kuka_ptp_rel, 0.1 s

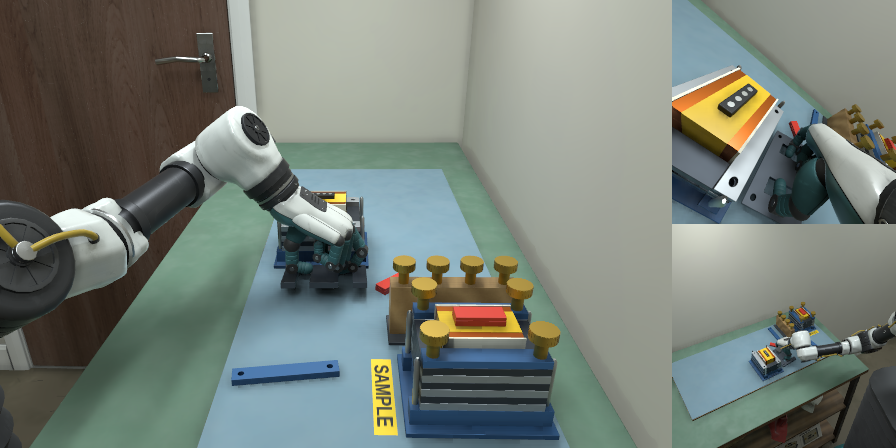R joints -3 32 99 -4 -83 75, 382 -492 23, 0 0 -100, 35 -94 0, 20, tips 17 22 107, 17 70 109, 6 45 64, -10 42 57, -22 41 52. Torso joints 385. Base. Camera -217 -748 398, 85 34 -41, 37 -93 -1

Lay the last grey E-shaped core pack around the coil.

PTP_REL {A1 0.05, A2 0.16, A3 0.21, A4 0.17, A5 -0.26, A6 -0.01}
GRIP(5.2)
SET_thumb({thumb_x 0.9, thumb_y 1.0, thumb_z -0.9})
SET_middle({middle_x 0.0, middle_y 0.9, middle_z -1.4})
SET_ring({ring_x 0.5, ring_y 0.6, ring_z -1.1})
SET_little({little_x -0.8, little_y 0.8, little_z -1.8})
